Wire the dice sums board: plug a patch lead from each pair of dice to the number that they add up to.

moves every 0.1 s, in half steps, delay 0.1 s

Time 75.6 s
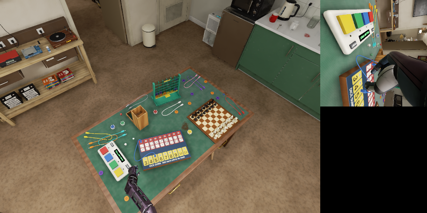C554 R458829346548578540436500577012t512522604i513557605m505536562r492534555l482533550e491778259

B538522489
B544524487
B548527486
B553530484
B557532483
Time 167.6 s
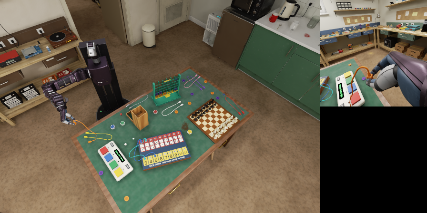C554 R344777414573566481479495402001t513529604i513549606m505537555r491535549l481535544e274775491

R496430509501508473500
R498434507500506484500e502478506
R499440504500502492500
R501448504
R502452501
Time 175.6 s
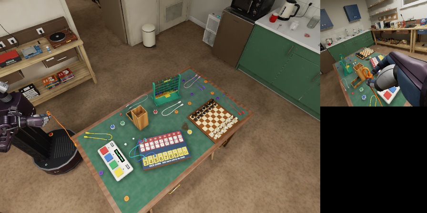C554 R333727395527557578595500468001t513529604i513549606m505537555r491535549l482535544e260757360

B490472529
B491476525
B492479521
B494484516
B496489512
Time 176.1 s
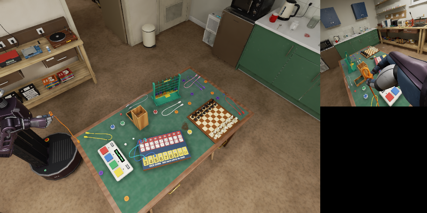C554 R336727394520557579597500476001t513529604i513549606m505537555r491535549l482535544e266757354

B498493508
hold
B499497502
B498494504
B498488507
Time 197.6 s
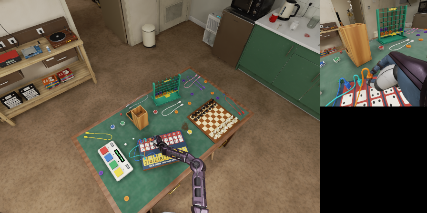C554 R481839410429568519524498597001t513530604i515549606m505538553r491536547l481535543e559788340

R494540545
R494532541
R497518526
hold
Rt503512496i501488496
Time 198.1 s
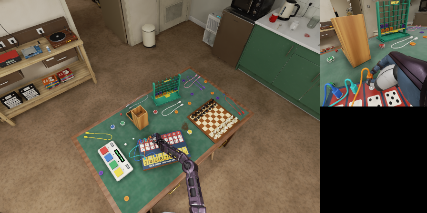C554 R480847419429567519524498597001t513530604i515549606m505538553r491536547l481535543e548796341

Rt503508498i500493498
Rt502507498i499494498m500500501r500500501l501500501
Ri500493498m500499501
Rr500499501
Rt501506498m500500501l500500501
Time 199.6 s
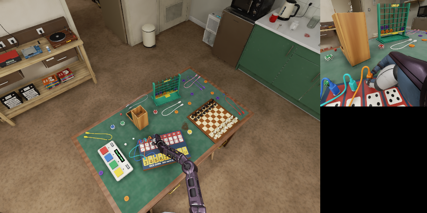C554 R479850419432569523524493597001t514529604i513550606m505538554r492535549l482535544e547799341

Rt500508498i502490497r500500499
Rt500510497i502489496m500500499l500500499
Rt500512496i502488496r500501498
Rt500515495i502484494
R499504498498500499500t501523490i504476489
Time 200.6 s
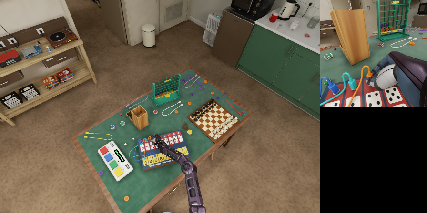C554 R479851419431569521525495597000t514531604i514549606m505538553r492536547l481535543e546799341

R499508498494500500500
R499512496
R497516497496500501500
R497522495
R496526493
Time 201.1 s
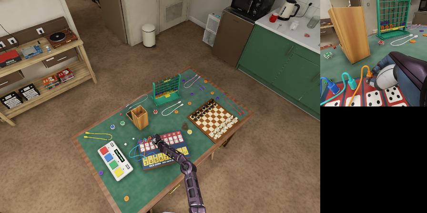C554 R479852419430569519525499597000t515531604i514549606m505538553r492536547l481535543e545799340

R498528492
R497526495
hold
hold
R498510499t500522490i504474487l500501499
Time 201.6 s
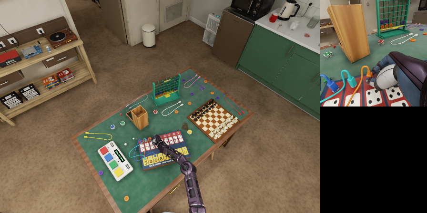C554 R479853418430569519525499597000t515531604i514549606m505538553r492536547l481535543e545800340

R498500501t499516494i502481492
R498500501t500506498i501493498l501500500
Rt500499500i499501500l500499501
Rt500498500i498503500
Rt500496500i499505500
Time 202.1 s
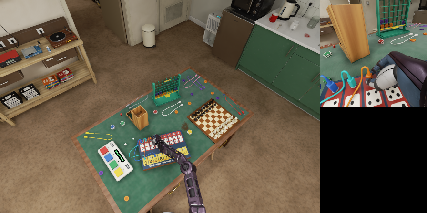C554 R479853419430569518525500597002t515529604i515550606m505538553r492536547l481535543e545799340

Rt499493500i498508499m500499504r500498502l501499502
Rt498493500i498506499m500498506r500497503l501498503
Rt499496500i499503499m500499507r500499505l501499505
R501494498t499499500i499500500m500500505r500500503
R515476494i500499500m500500502r500500502
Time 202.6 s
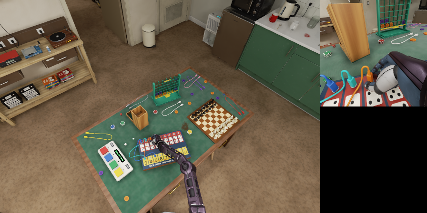C554 R479853419430570518525500597012t513522604i513558605m505536559r492534551l482533547e545800340

R530454490m500500502r500500502
R538428488i500499500l500500501
R536414488r500500502
R526414489m500501501r500500502e540432495
R516426491
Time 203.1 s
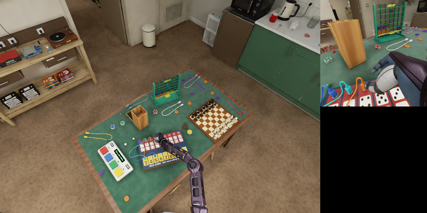C554 R487837417430569518525499597012t513522604i513557605m506536562r492534554l482533549e557788341

R507456494
R501480498
hold
hold
hold
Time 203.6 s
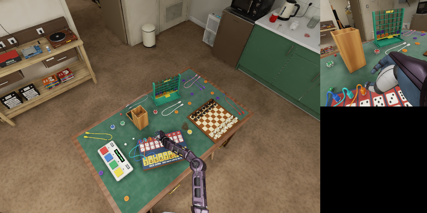C554 R488832417431570518525500597012t513522604i513557605m506537562r492534555l482533549e558783340

R500500494501496489500
R503500489503490481500
R506500484506486469500e501488498
R507502481507484465500e503490497
R509504481508484461500e502496499
R509504481508484461500e500494500
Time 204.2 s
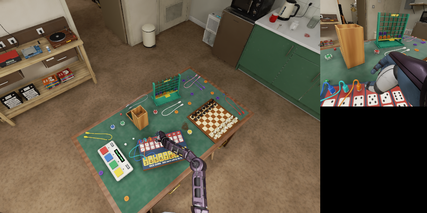C554 R490833414444582515515492599012t513522604i513557605m506537562r492534555l482533549e558781340

R509504479508484461500e496486499
R509504479506484461500e491482498
R507504480506484461500e492492500
R507506480506484459500e494498500
R507506480508484461500e491490498
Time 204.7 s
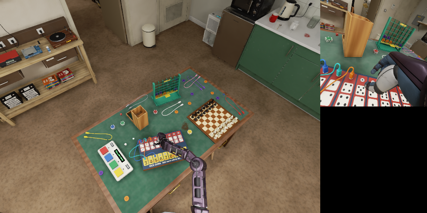C554 R493835410468594515500484599012t513522604i513557605m506537562r492534555l482533549e558778339

R506506478508482461500e487482497
R507504480506482461500e491492498
R507504480506484461500e492498500
R509508479506484461500
R506506478508484461500
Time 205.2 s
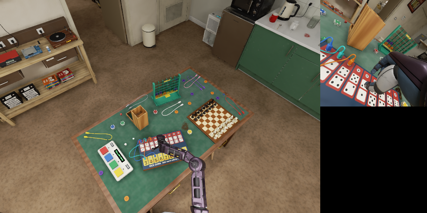C554 R496836406497598518480482596012t513522604i513557605m506537562r492534555l482533549e556777339

R507506480508484459500e487498499
R507506480508484461500e490504501
R509508479506484461500
R508508477506484461500e490502501
R508508477506484461500e490508503
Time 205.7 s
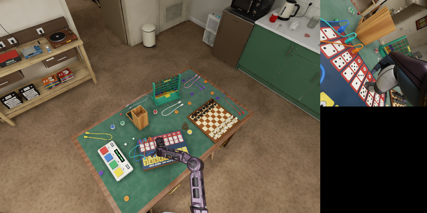C554 R499838401528592526460486591012t513522604i513557605m506537562r492534555l482533549e552776339

R509510479508484461500e488504501
R509510479508484461500
R509508479507484463500
R507506480506486467500
R506506484505488474500
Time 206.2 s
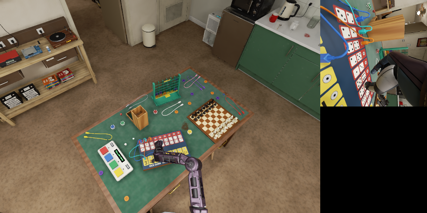C554 R502840397549579536447495585012t513522604i513557605m506537562r492534555l482533549e550776339

R502502491502494485500
hold
R499498498499500498500
hold
hold
B496498499
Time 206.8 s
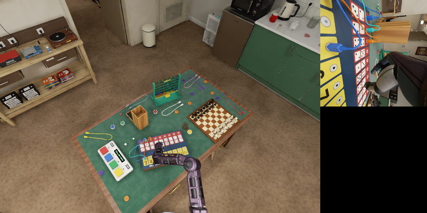C554 R503841396557572540442500581012t513522604i513557605m506537562r492534555l482533549e548775339

B484494494
B470488489
B461484485
B463484486
B472489490
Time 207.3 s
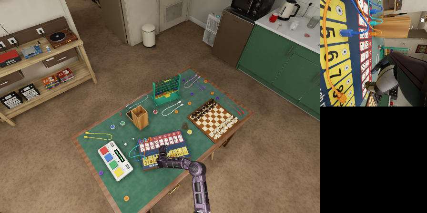C554 R514840388558572539444500583012t513522604i513557605m506537562r492534555l482533549e558775330

hold
hold
hold
hold
hold
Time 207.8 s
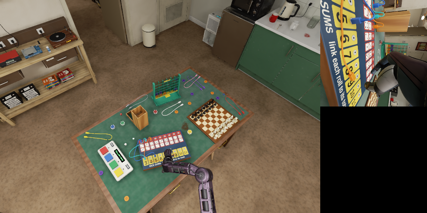C554 R521841382558572538445500584012t513522604i513557605m506537562r492534555l482533549e564775323

hold
hold
hold
hold
R506522500500498500500
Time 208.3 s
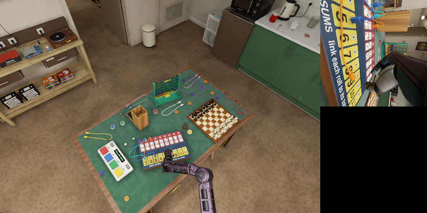C554 R522841382558572538446500584012t513522604i513557605m506537562r492534555l482533549e564775323

R511544503
R511558503500498500500
R504552501502498499500
R501544498e503540505
R499534496e507538504
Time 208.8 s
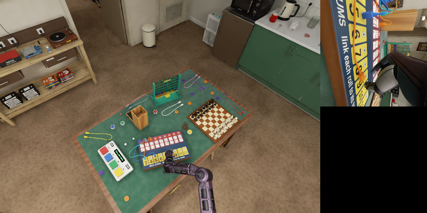C554 R524850383558572538445500583012t513522604i513557605m506537562r492534555l482533549e565781325

R499520498e503528503
hold
hold
Rt500504500i500495500
hold
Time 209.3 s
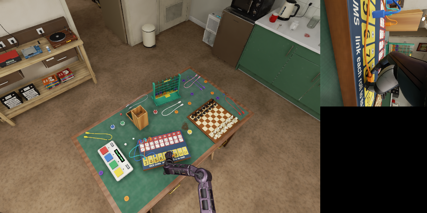C554 R524855383558572539444500583012t513522604i513557605m506537562r492534555l482533549e565787325

Rt500504500i500495500
Rt500504500i501495500
Ri501495500
Rt500504500i501495500
Rt500501500i500498500
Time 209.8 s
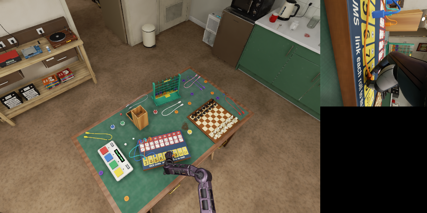C554 R524855383558572539444500583003t513527604i513550606m506537562r492534555l482533549e565787325

Rt501505498i501493497m500500499
Rt501511496i502488495m500500497r500500497l501500498
Rt501514495i502486494
Rm500500497
Rm500500497r500500498l500500498
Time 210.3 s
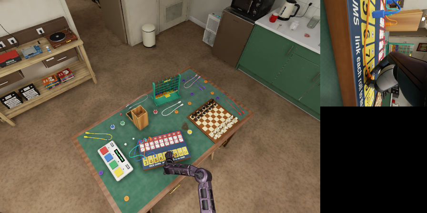C554 R524855383558572539444500583001t513528604i514548605m506537560r492534553l482533548e565787325

Rr500500498
Rm500500497r500500498l500500498
hold
Rm500500498r500500498l501501498
R499484498m500500498r500500498
R499458498
R496428499499502504500m500500498r500501498l500501499
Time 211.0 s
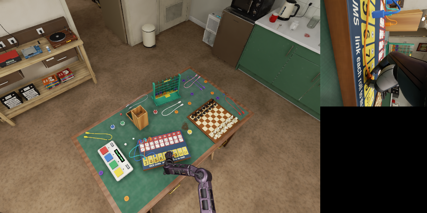C554 R524854383558572539444500583001t513528604i513548605m506537555r492534549l483534544e565786325

R490410501499504511500e512448493
R478402504497508519500e508448492
R469404508495514528500e504456491
R463408510495516535500e500466492
R462410512496516538500m500501499r499501499l500500499e498470492
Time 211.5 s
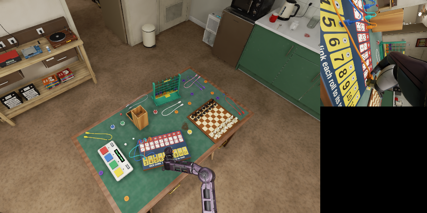C554 R520835384551579535449495586001t512528604i513548605m506537553r492535548l482535543e568776323

R461410510496516538500
R461410510496518538500
R461412510495518536500
R461412510496516538500
R461414510496516538500
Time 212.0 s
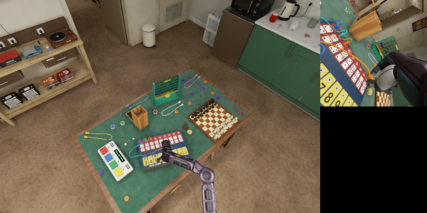C554 R511814387528593525465485592002t512528604i513548605m506538552r491535547l482535542e566769322

R463418510496516538500e479476491
R464428512496516538500
R466440511496516538500
R470454510496516538500
R472466510495518536500
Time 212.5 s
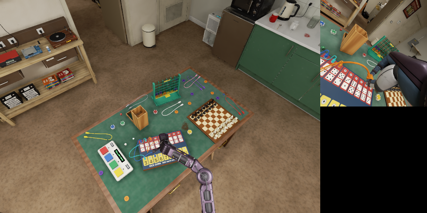C554 R501796390500598519483481597002t512528604i513548605m506538552r491535547l482535542e561765320

R473474507495518536500
R473476507496516538500
R473478509496516538500
R473478509496516538500
R473482507496516538500
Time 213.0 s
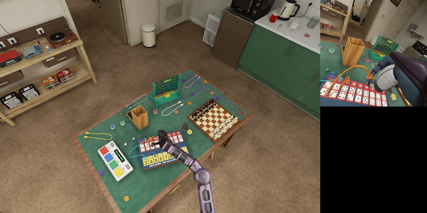C554 R494790392472595517502483599002t512528604i513548605m506538552r491535547l482535542e558766320

R473488507496518538500t502514495i502488495r500501500
R479516506495518536500
R485554504497516534500e524532512
R492590502496514532500e537546515
R498610501497512528500
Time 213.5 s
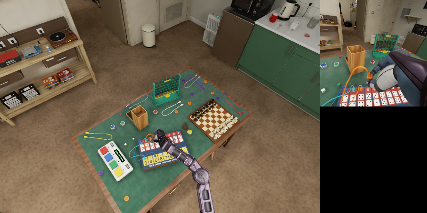C554 R488791395447583519521491597001t512529604i513548605m506538552r491536547l482535542e559771322

R501620498497512526500
R507620496498512523500
R524614498499518519500
R551600499499526513500e540554504
R575588501500534506500
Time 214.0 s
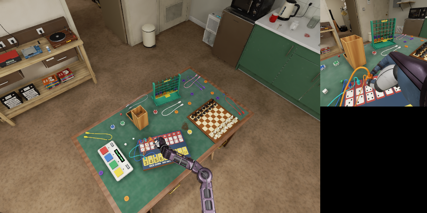C554 R490820395434571525534499594001t512529604i513548605m506538552r491536547l482535542e569789325

R587576501501536502500
R586570498500536500500
R578562489500534500500
R563552481500528500500e531524494
R549544474500522500500e529520492
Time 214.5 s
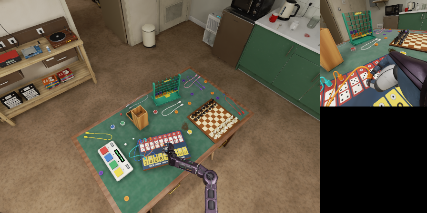C554 R508837396441569541557500582001t512529604i513548605m506538552r491536547l482535542e578796324

R540538471500516500500e527514493
R535536470499514498500
R527526476499510498500
R513514486t503513496
R503504495500502500500
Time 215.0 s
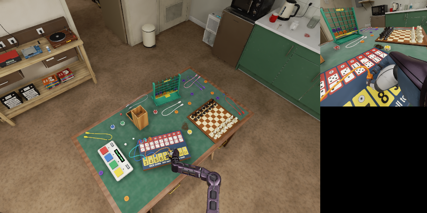C554 R519846390448569549568500573001t512529604i513548605m506538552r491536547l482535542e584800323

hold
hold
R500504500500502500500
R502510501502502499500
R502512501
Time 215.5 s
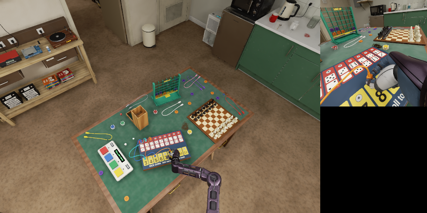C554 R519847390448569550569500572002t513529604i513548605m506538552r491536547l482535542e584801322

R500510500
R499508498
R499508496
hold
hold
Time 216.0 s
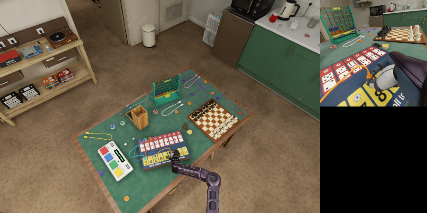C554 R520850390449569551570499572001t514529604i513548605m506538552r491536547l482535542e584803322

hold
R498508499t501516494i503484494m500500501
R498512499t502523490i505477489l500500501
R497516497498500501500t502524489i505476488
R497518497t501525489
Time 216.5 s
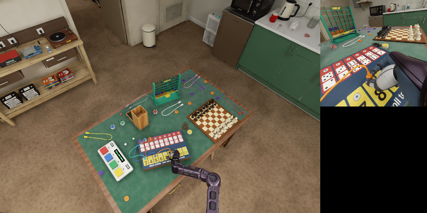C554 R520850390449569551570499572001t514529604i514548605m506538553r491536547l482535543e584803322

R497518497
R495520497
R495524495
R495528495
hold
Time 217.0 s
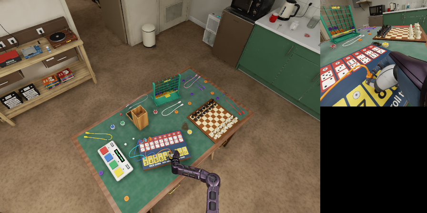C554 R520852390448568551570499572001t514530604i513548605m506538553r491536547l482535543e584805322

hold
Rt501523489i505475487m500500499l500500499
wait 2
R496508499t500520492i504477489
R498500501t500514495i503483493
R499498502t500505498i501494498
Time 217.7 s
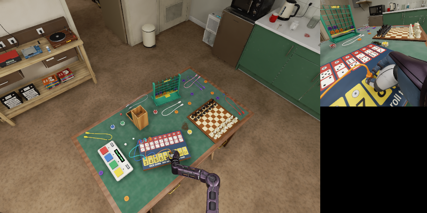C554 R520853390448568551570499571000t515530604i514548605m506538552r491536547l481535542e584805322

Rt500499500i498501500
Rt499498500i494504500
Rt500496500i498505500
Rt499494500i498507499m500499504r500498502l501498502
Rt498495500m500499505r500499503l501498504
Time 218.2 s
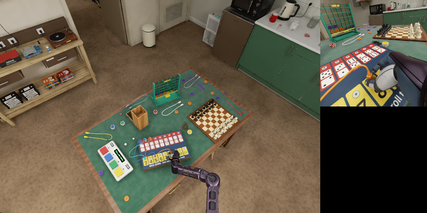C554 R520853390448569550570500572006t515526604i515553606m506538552r491536547l481535542e584805322

Ri498503500m500500505r500498506
R501494496m499500505r500499504l500500505
R510478485m499500505r500500502e520484497
R522456475i500499500m500500502r500500502e534466495
R529430469m500500502
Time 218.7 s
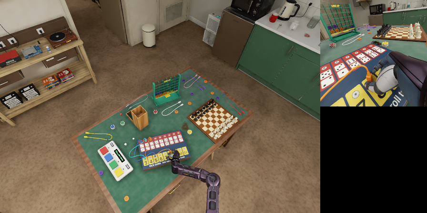C554 R520852389448569550570500572012t513522604i512557605m505537560r491534553l482533548e585804322

R526414472r500500502l501500501
R517414479
R510424485m500500501r500500501
R504454493
R501478496
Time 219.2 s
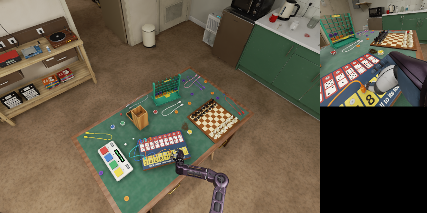C554 R526834384448569550570500572012t513522604i513557605m505537562r492534555l482533550e593795320

hold
hold
hold
R503498495500490500500e517494493
R508498490499478498500e532492487
R514492484499468496500
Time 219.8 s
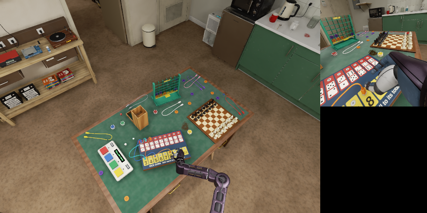C554 R526832383447569548567500574012t513522604i513557605m505537562r492534555l482533550e597793319

R515486479498462494500
R517478477498460494500
R516476475497458495500
R518474474497458495500
R518474474498458492500e543472468
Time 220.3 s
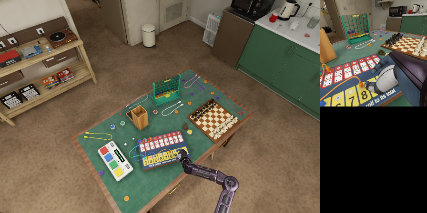C554 R530829379438572531544499590012t513522604i513557605m505537562r492534555l482533550e606790313

R516476475500458492500
R514478475501460489500
R513484478504462484500
R511488478507464481500
R509494481513466478500
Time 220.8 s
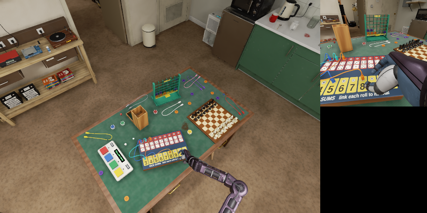C554 R534823372439578509508495600012t513522604i513557605m505537562r492534555l482533550e615785306

R506498484516468475500
R504504484518472474500
R503508487519474472500
R503510487521476471500
R503510487521476471500
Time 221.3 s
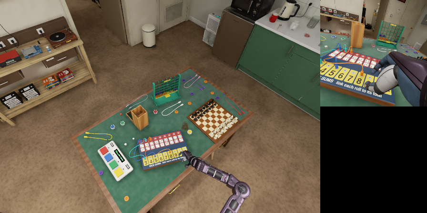C554 R536824369452588507484484597012t513522604i513557605m505537562r492534555l482533550e616784305

R502510485522476473500
R503510487522476473500
R503510487522476473500e501494498
R501508487522476473500e501492498
R500510485522476473500e501492498
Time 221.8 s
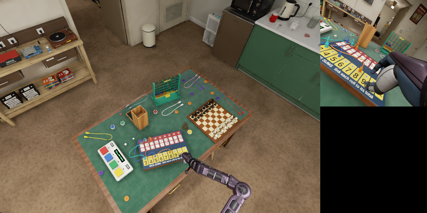C554 R538827366471594516461473588012t513522604i513557605m505537562r492534555l482533550e617783304

R502512485521476471500
R502512485521476471500
R503510487521476471500
R503510487522476473500
R503510487522476473500
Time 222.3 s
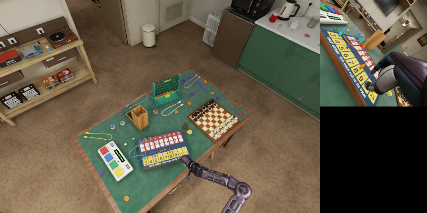C554 R539830364488595529438470573012t513522604i513557605m505537562r492534555l482533550e618782304

R502512485522476473500
R502512485521476471500
R504512484521476471500
R505512486522478473500
R505514486522478473500
